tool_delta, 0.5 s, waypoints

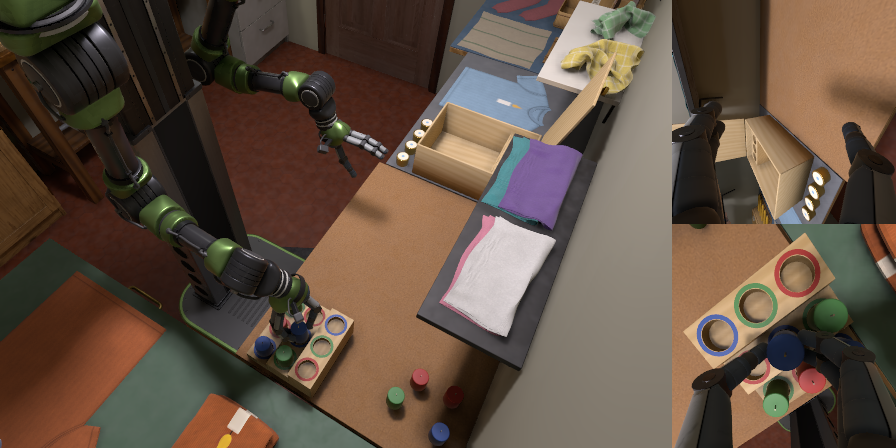R -90 995 429, 14 95 -27, -89 0 -46, 30, tips 0 -24 145, 12 23 146, -12 24 147. L 76 908 868, 72 54 -43, -47 84 28, 126, tips 0 75 145, 12 -75 147, -12 -74 147. Base. Camera 1909, 0 81 59, 100 1 0

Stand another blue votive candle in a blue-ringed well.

R495500514500500500485t500510497i500492498m500491498 L500500500500500500500t500500500i500500500m500500499
